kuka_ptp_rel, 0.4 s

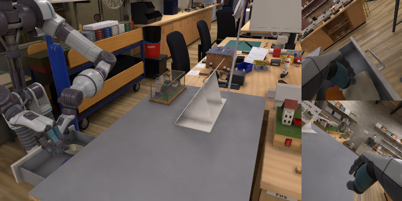R joints 68 76 -82 113 28 -38 64, 658 -397 998, 26 1 -97, 96 6 26, 24, tips 21 36 153, 30 80 155, 6 80 154. L joints 57 19 -86 99 58 -59 -13, 447 -178 806, 0 14 -99, 2 99 14, 0, tips 22 -46 154, 29 -67 154, 6 -65 155. Torso joints 568. Base. Camera 1278 -839 1506, -41 80 -44, 90 44 -3

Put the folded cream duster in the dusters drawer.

R: GRIP(24.0)
L: PTP_REL {A1 -0.46, A2 -2.41, A3 -0.67, A4 -2.81, A5 -0.93, A6 -0.21, A7 0.13}
